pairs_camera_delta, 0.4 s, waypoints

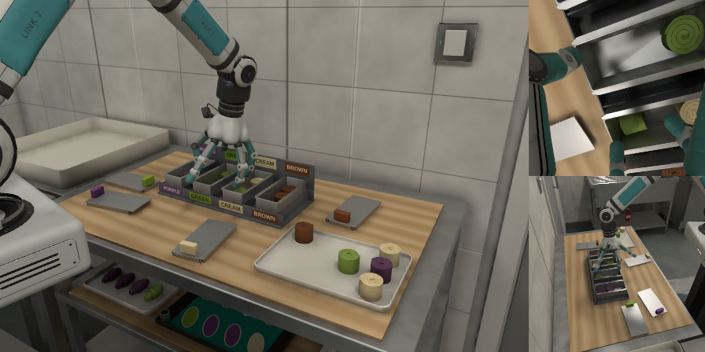R -104 -11 1059, -17 89 42, 95 26 -16, 108, tips 0 -62 147, 113 -37 129, 37 50 147, -36 50 147, -113 -37 129. Base. Camera 492, -2 -92 -39

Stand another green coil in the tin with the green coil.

position x=+1 y=+28 z=+12 grip=+1 thumb thumb_x=+0 thumb_y=+0 thumb_z=+0 index index_x=+0 index_y=+1 index_z=+0 middle middle_x=+0 middle_y=+0 middle_z=+0 ring ring_x=+0 ring_y=+0 ring_z=+0 little little_x=+0 little_y=+0 little_z=+0 | base forward=+0 left=+0 turn_left=+0.0
